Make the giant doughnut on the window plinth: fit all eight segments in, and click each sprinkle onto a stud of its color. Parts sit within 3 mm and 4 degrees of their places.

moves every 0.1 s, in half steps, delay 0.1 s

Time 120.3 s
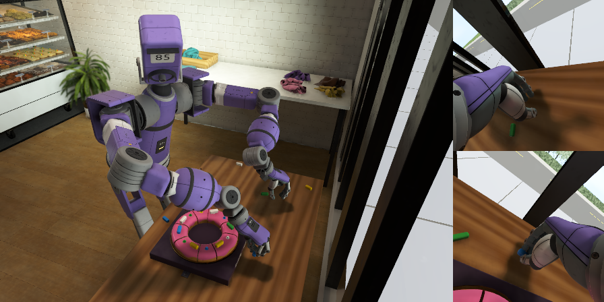C531 R526693425502600499589498454006t518535624i525558625m509556625r490544555e437613417 L563694496502600501407502464023t515472625i524434625m506434625r490460566e547620556

R397462507502540500500 L593516571500474500500
R389468506502542500500 L595516575500474500500
R393476506500542500500 L589514573498474500500
R399486505500540500500e436494491 L585516576498474500500
R419500504500532500500 L575516572500478500500
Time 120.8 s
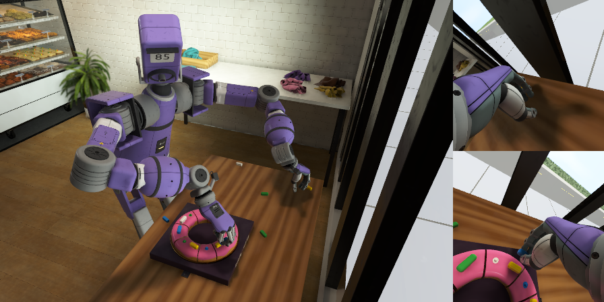C531 R499685426504600499567496425006t518535624i525558625m509556625r490544555e417612413 L586698515500600500418500443023t515472625i524434625m506434625r490460566e548623568

R438512504500524500500 L566516565500480500500
R464518503500514502500 L552514552500484500500
R484518501502506502500 L537514539500488500500e500502506
R496518500 L524512526500492500500
R500516500 L513510513500496498500
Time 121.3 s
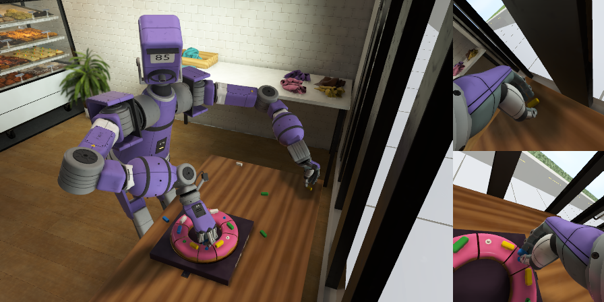C531 R490689427503600499557497418006t518535624i525558625m509556625r490544555e413614413 L599702527499600500426500433023t515472625i524434625m506434625r490460566e548624572

R500510500
Rt499527488m496484492
hold
L500500500
R500498500
